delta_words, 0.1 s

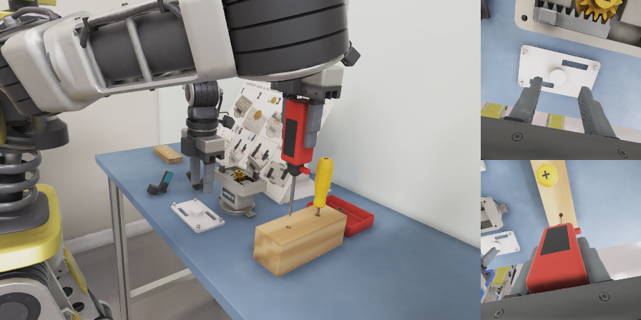R 108 155 548, 1 100 2, 60 0 -80, 42. L -71 323 701, 1 100 0, 60 0 -80, 46. Base. Camera 1256, 2 35 94, 100 -6 0

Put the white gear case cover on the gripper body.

R up 1 tipaway 0 close 10 L left 10 down 18 near 2 tipaway 0
